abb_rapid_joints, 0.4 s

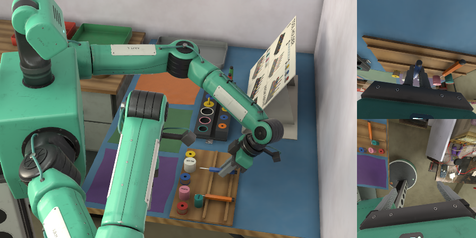R joints 115 77 -69 138 -45 115 -106, 277 -326 334, -8 0 -100, -1 -100 0, 110. L joints 86 4 -102 64 114 -104 40, 555 -8 44, -54 20 -82, -35 -94 1, 14. Torso joints 560. Base. Camera 209 -1170 1158, 14 78 -60, 99 -17 0
T_ROB_R: MoveAbsJ [115.0,76.8,-69.0,138.2,-45.3,115.0,-106.5], vmax, fine, tool0;
T_ROB_R: g_MoveTo 110.0;
T_ROB_L: MoveAbsJ [85.9,4.0,-101.7,64.4,113.9,-103.9,40.2], vmax, fine, tool0;
T_ROB_L: g_MoveTo 14.3;
Set_torso [560.4];
Set_base [0.0,0.0,0.0];

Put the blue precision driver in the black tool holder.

T_ROB_R: MoveAbsJ [115.2,76.6,-68.9,138.0,-45.1,115.1,-106.3], vmax, fine, tool0;
T_ROB_L: MoveAbsJ [91.2,10.5,-100.6,75.0,112.3,-99.6,43.3], vmax, fine, tool0;
T_ROB_L: g_MoveTo 9.4;
Set_torso [558.9];
